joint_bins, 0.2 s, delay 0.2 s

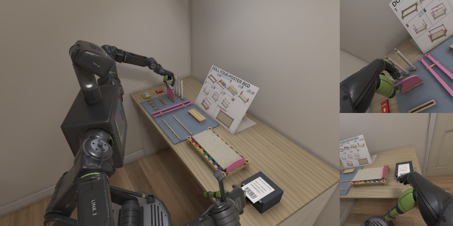R joints 54 78 -55 99 -57 55 -165, 447 -286 181, -25 71 -66, 97 18 -18, 96, tips 15 -12 123, 21 106 124, 4 106 125, -13 107 122, -28 104 102. L joints 31 110 -60 92 101 -24 11, 358 653 131, 5 3 -100, -92 -38 -5, 21, tips 15 -29 124, 24 -64 126, 7 -65 125, -10 -40 66, -22 -39 60. Torso joints 350. Base. Camera 271 -718 839, 4 82 -57, 99 -10 -7

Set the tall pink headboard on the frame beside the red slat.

128 128 128 128 128 128 128 255 128 128 128 128 128 128 128 128 128 128 128 128 128 128 128 125 124 125 126 123 134 133 55 128 128 128 128 128 128 128 128 128 128 128 128 128 128 128 128 128 128 128
